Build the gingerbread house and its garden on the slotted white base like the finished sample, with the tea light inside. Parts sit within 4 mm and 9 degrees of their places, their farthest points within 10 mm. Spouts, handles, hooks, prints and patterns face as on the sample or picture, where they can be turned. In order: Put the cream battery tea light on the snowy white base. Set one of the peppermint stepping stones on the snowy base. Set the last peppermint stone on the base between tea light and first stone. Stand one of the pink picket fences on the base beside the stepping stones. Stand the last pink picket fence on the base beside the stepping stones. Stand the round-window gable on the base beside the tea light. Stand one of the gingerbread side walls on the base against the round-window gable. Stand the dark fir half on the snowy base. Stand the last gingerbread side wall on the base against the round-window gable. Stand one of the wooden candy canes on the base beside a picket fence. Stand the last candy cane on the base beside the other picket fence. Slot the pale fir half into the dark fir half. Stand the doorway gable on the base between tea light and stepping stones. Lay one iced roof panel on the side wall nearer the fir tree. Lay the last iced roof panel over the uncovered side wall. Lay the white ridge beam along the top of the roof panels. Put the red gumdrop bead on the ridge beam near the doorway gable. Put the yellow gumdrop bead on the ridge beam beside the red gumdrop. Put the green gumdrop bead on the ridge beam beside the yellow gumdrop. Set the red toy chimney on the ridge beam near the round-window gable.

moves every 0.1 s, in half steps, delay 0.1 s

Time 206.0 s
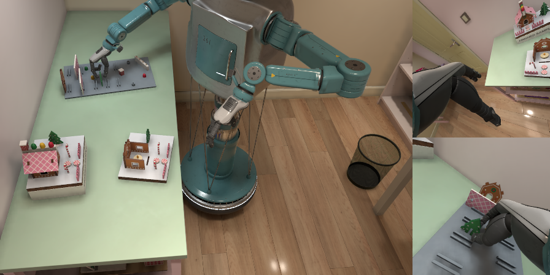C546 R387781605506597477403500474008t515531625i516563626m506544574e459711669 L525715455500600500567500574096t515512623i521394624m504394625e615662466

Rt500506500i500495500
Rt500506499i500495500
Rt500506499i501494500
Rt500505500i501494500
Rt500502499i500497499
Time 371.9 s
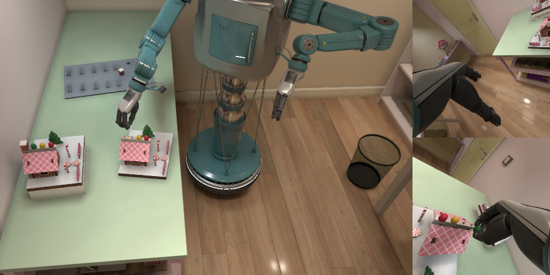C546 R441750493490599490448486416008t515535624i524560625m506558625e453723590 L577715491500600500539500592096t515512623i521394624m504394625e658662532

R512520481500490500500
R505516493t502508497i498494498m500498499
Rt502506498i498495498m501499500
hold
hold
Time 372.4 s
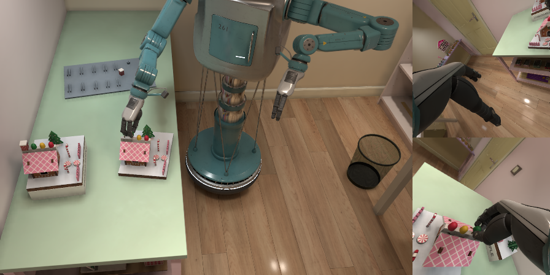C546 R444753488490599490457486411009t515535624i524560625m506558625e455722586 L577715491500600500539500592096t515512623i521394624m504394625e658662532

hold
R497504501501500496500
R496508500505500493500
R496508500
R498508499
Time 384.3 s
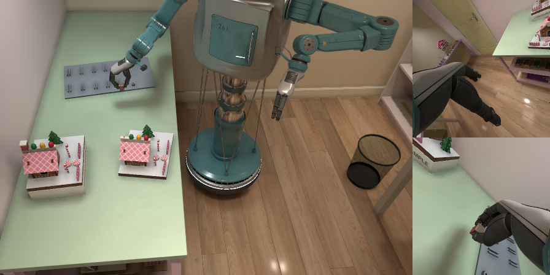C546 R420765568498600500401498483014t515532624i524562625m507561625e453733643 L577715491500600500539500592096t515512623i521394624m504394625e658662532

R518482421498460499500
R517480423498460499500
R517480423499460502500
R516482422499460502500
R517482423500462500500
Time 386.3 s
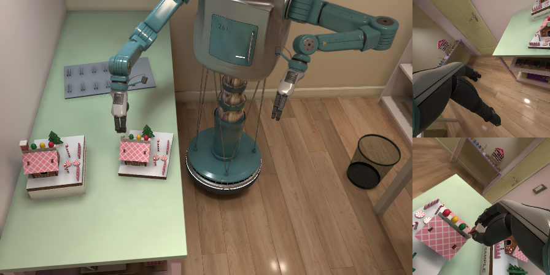C546 R436749488498600496498496400014t515532624i524562625m507561625e445712584 L577715491500600500539500592096t515512623i521394624m504394625e658662532

hold
hold
hold
R499504502503496499500
R497508501504494495500
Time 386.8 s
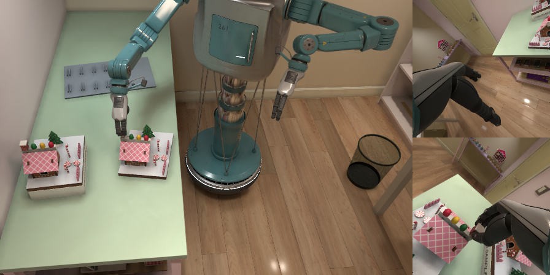C546 R437751487498600496500496400014t516532624i524562625m507560625e446712584 L577715491500600500539500592096t515512623i521394624m504394625e658662532

R498510499
R500510500
R500510500
R500508500
R500506500
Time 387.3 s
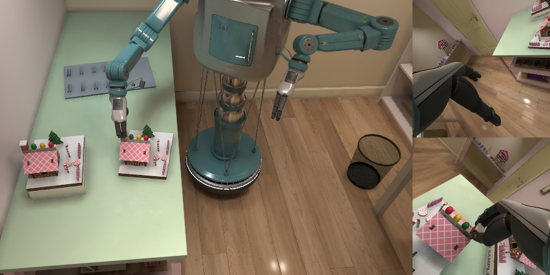C546 R436753488500600498502498400014t516532624i524562625m507560625e447712583 L577715491500600500539500592096t515512623i521394624m504394625e658662532

R500506500
hold
hold
hold
R500502500
R500504500
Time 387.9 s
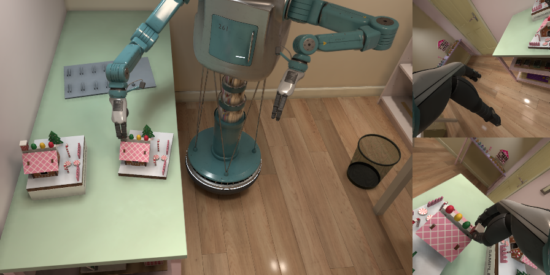C546 R436754487500600498502498400014t516532624i524562625m507560625e447712583 L577715491500600500539500592096t515512623i521394624m504394625e658662532

R500506500
R500506500
R500506500
hold
hold
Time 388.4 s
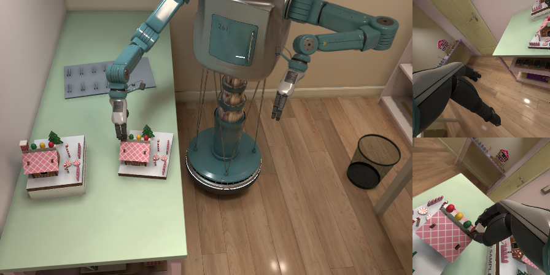C546 R436756487500600497502497400014t516532624i524562625m507560625e447712583 L577715491500600500539500592096t515512623i521394624m504394625e658662532

R500500500t500505499i500498500m500497499
Rt500500501i500500501m500499500
Rt500499500i500501500m500501500
Rt500499500i500502500m500502500
Rt500498499i500502499m500503499
Rt500497500i500503500m500503500
Rt500494500i500505500m500507500
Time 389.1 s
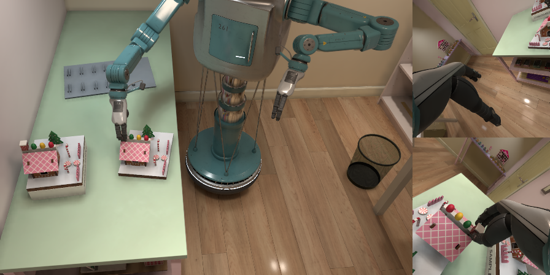C546 R436756487500600498502498400019t515529624i524564625m507563624e447712583 L577715491500600500539500592096t515512623i521394624m504394625e658662532

Ri500505500
hold
Ri500502500m499502500
hold
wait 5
R500484500
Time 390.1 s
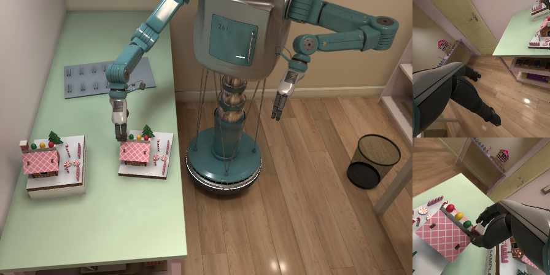C546 R436756487500600498502498400031t515524624i524570625m506570625e447712583 L577715491500600500539500592096t515512623i521394624m504394625e658662532

R502464505
R507448520
R514442540
R522442560
R526446575e463514561
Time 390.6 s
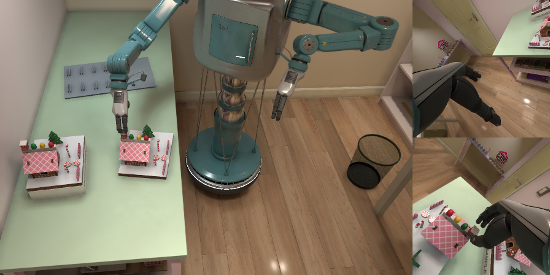C546 R438746492500600497502497400031t515524624i524570625m506570625e444713587 L577715491500600500539500592096t515512623i521394624m504394625e658662532

R531450585
R535452591
R534456589
R529462578
R522472558
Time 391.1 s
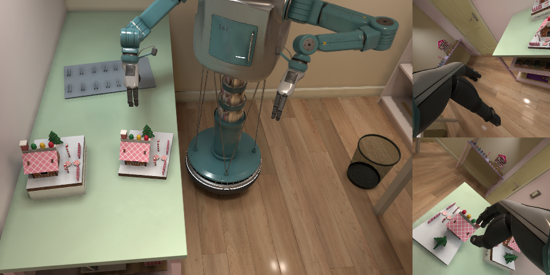C546 R446732513499600497502497400031t515524624i524570625m506570625e436716603 L577715491500600500539500592096t515512623i521394624m504394625e658663532

R515482538
R507492520
hold
hold
hold
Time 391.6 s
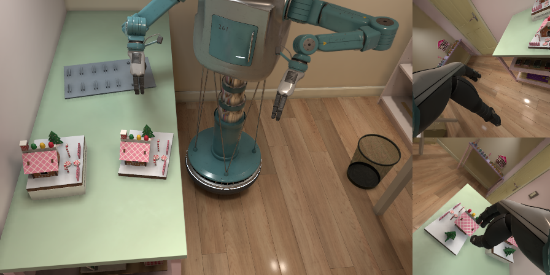C546 R450728523500600497502497400031t515524624i524570625m506570625e433716609 L577715491500600500539500592096t515512623i521394624m504394625e658663532

hold
hold
hold
hold
hold
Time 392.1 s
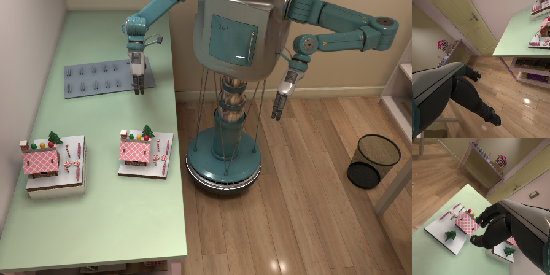C546 R450728522500600498502498400031t515524624i524570625m506570625e433716608 L577715491500600500539500592096t515512623i521394624m504394625e658663532

hold
hold
hold
hold
hold
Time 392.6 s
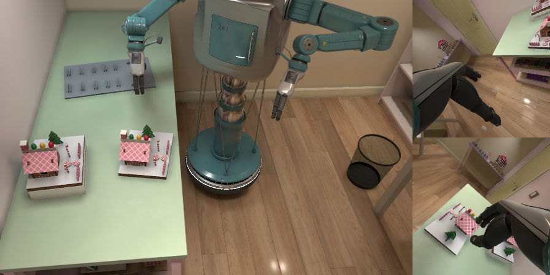C546 R450728522500600498502498400031t515524624i524570625m506570625e433716608 L577715491500600500539500592096t515512623i521394624m504394625e658663532

done
